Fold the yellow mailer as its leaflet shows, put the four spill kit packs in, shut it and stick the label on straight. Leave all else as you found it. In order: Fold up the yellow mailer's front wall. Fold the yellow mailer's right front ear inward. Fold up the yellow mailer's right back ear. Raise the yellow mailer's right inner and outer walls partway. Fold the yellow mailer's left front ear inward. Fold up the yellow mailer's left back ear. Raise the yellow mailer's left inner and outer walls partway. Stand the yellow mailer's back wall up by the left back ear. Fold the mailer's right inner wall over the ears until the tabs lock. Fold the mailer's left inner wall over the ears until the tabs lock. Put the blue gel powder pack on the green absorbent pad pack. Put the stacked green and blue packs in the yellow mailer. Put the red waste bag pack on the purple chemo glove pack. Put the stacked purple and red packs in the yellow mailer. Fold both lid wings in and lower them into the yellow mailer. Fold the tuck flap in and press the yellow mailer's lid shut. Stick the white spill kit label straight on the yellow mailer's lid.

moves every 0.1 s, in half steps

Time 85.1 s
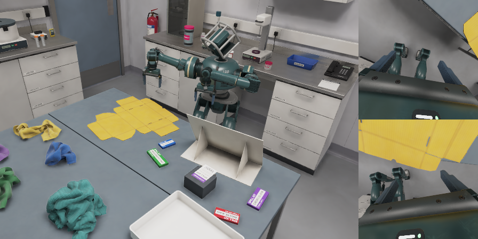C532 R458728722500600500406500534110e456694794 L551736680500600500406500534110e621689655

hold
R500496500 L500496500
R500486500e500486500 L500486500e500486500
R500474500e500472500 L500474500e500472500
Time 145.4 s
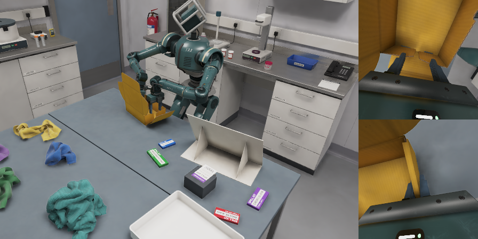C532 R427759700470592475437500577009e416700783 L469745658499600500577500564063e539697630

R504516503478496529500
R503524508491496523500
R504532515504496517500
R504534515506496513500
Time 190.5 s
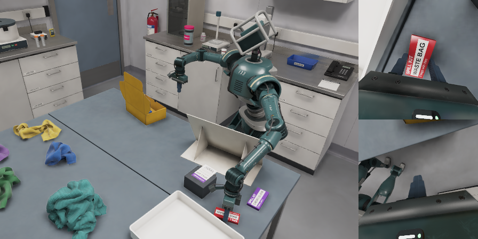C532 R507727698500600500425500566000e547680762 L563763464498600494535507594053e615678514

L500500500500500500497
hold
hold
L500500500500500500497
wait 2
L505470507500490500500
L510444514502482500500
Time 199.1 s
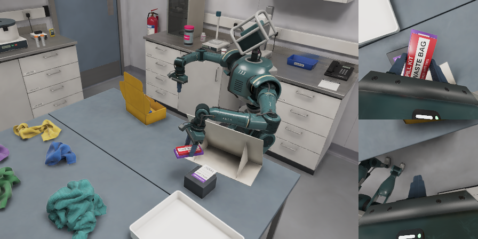C532 R507727698500600500425500566000e547679762 L518716516479598494472500596059e603670515

L432490584500524500500e426498524
L437494590500524500500e432498525
L445496593500522502500e436496528
L449498596500522502500e437496530
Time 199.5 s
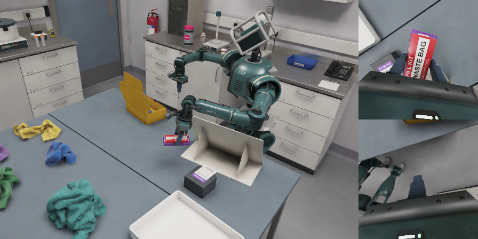C532 R507727698500600500425500566000e547680762 L503714537478597498491500600059e588669521

L450500598500524500500e435500536
L450500598500524500500e436500540
L452500598500524500500e438500544
L454498599502524500500e439500548
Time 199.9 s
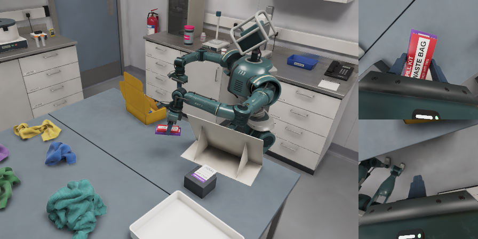C532 R507727698500600500425500566000e547679762 L492714559478597502509500600059e574669529

L456500601502524500500e438498554
L462500602500522502500e446496553
L470502605500524502500
L481502606500524500500
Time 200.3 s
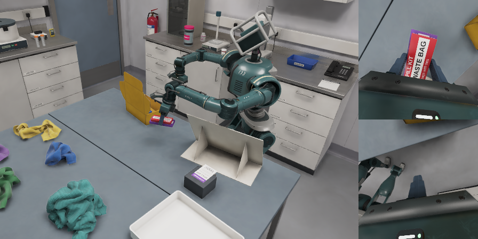C532 R507727698500600500425500566000e546680762 L484715578478597506525500597059e561669541

L491502608500522500500
L501504609500522500500
L508504608500524500500e469500550
L509504610500524502500e470498555
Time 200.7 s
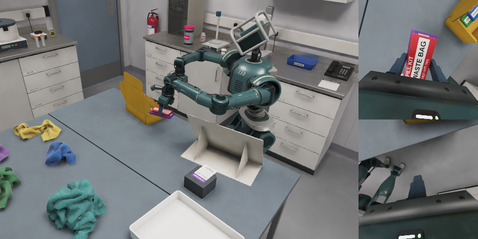C532 R507727698500600500425500566000e547679762 L483715602480598509541500591059e553669553

L509504610500522502500e470498560
L509506608502518500500e473498563
L509504600502512500500
L506502561
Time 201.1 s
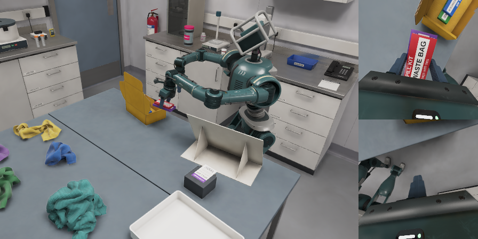C532 R507727698500600500425500566000e547680762 L485717628481597513555500583059e547669567

L501500520500502500500
hold
hold
B501499499
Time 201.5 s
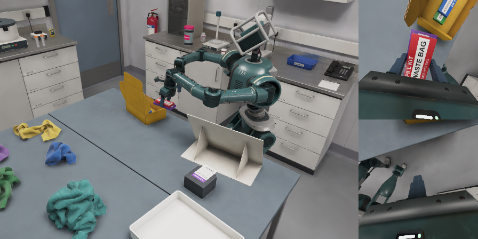C532 R507727698500600500425500566000e546680762 L485717631481597513556500583059e547669569

B504495491
L500500500 B509488476
B515479459
B520473447
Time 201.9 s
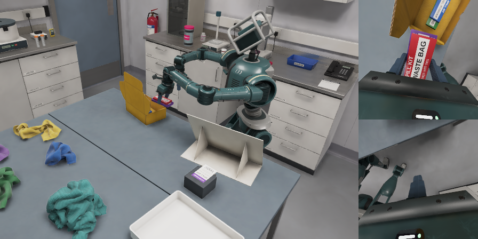C532 R506727709500600501429500571000e550680770 L480716644482597515562500579059e537669578

B523470441
B522470442
B519473449
B515480460
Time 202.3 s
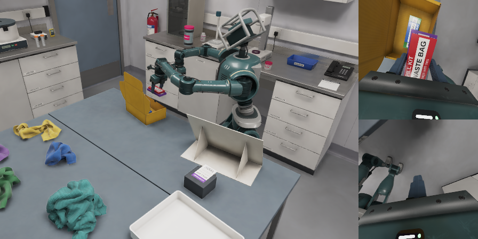C532 R506727736500600500441500581000e560680792 L470717676485597517573500568059e514669604

B509489477
hold
hold
hold
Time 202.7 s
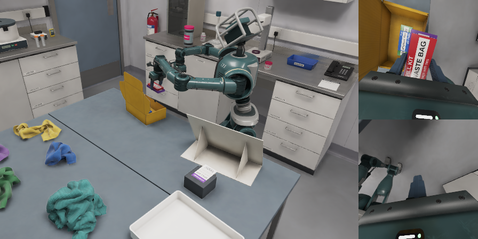C532 R507727746500600500446500584000e563680796 L468717688486597518577500564059e509669611

hold
hold
hold
hold
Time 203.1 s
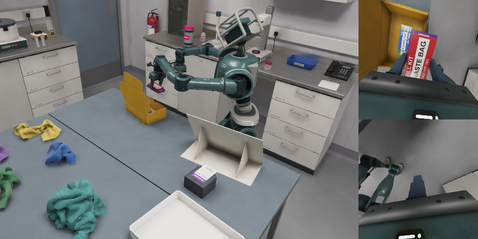C532 R507727746500600500446500584000e563680796 L468717687486597518577500564059e509669610

L473530492
L445560487
L434574483
L438572483
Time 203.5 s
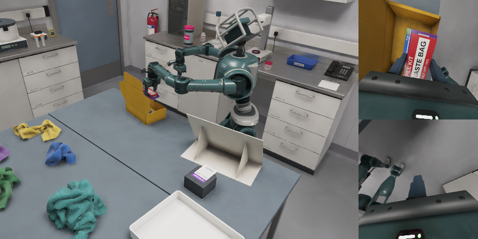C532 R507727746500600500446500584000e563680796 L457729685486597518577499564059e510675614

L449578487
L461586491
L476594495
L492590497
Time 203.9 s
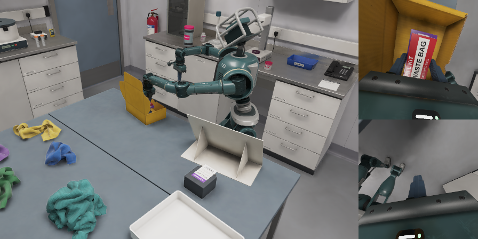C532 R507727746500600500446500584000e563680796 L450748683486597518577499564059e511684621

L500566500
L500538500498500502519e504510513
L500516500
hold
